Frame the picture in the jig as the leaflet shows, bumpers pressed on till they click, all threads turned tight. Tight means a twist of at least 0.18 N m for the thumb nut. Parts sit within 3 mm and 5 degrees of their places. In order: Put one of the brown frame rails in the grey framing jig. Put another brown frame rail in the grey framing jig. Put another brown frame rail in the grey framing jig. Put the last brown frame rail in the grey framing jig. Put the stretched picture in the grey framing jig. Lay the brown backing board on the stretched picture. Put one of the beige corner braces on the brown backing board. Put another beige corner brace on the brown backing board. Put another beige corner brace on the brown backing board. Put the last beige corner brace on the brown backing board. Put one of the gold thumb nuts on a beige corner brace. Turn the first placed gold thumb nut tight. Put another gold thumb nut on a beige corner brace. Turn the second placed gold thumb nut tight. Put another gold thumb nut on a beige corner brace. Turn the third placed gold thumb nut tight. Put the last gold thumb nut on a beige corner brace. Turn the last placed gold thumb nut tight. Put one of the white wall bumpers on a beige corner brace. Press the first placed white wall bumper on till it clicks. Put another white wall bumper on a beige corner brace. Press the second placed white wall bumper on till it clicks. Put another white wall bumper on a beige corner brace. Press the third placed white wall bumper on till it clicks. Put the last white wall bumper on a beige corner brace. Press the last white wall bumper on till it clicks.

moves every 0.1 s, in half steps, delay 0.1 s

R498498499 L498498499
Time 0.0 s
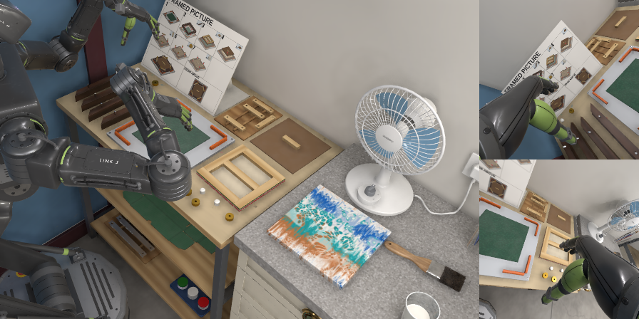C544 R472739522499600499588501548096t515488623i521606624m504606625r487607622l472604602e483701441 L441732623500600499412500452096t515512623i521394624m504394625r487393622l472396602e376744611

B501497504
B502488515
B505476529
B507464543
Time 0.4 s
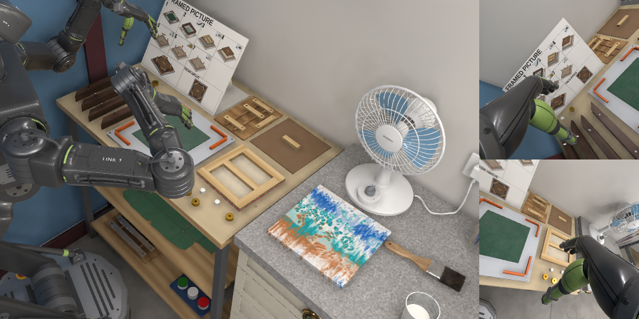C544 R472739523500600499586501550096t515488623i521606624m504606625r487607622l472604602e485701442 L438732624500600499414499450096t515512623i521394624m504394625r487393622l472396602e375744610

B510454554
B512446564
B514442571
B514441573
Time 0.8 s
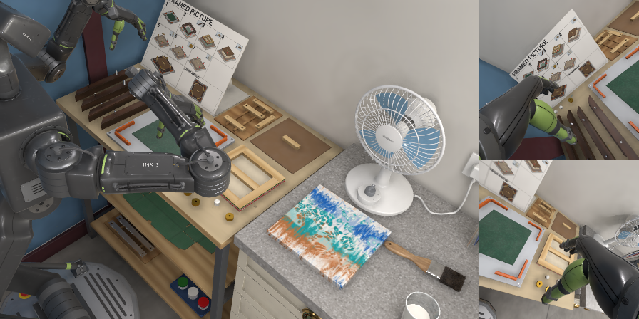C544 R481739524500600499577501564096t515488623i521606624m504606625r487607622l472604602e505702445 L431731617500600499423500436096t515512623i521394624m504394625r487393622l472396602e371744595

B514441572
B514443569
B512449562
B510456553
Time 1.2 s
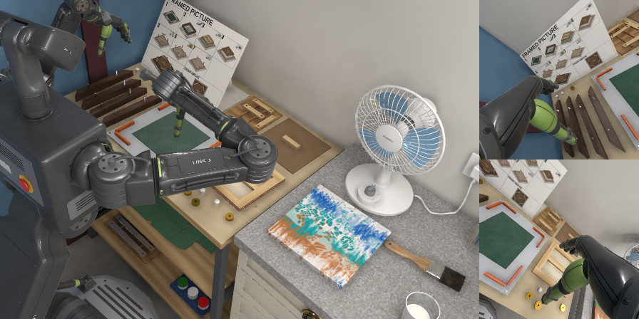C544 R491739529500600499561501579096t515488623i521606624m504606625r487607622l472604602e530701458 L421732609500600499439500421096t515512623i521394624m504394625r487393622l472396602e367744574

B507466541
B504477528
B502490513
hold
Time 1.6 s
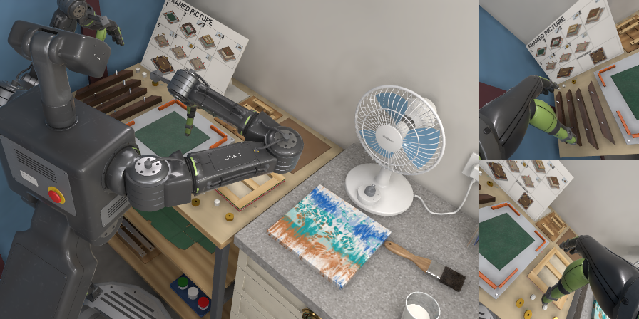C544 R495739532500600499552501585096t515488623i521606624m504606625r487607622l472604602e545701469 L418731604500600499448499415096t515512623i521394624m504394625r487393622l472396602e367744561

hold
R498498499 L498498499
hold
hold
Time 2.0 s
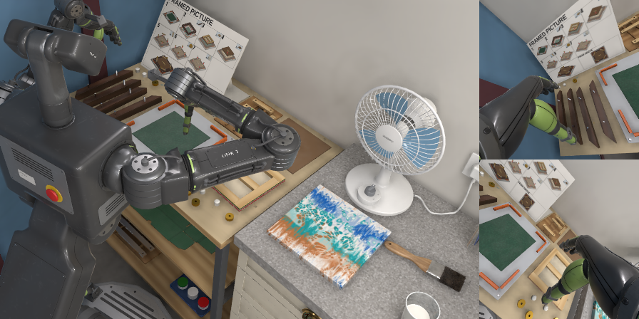C544 R494739532500600499552501585096t515488623i521606624m504606625r487607622l472604602e545701468 L416732605500600499448500415096t515512623i521394624m504394625r487393622l472396602e367744561

hold
hold
hold
hold
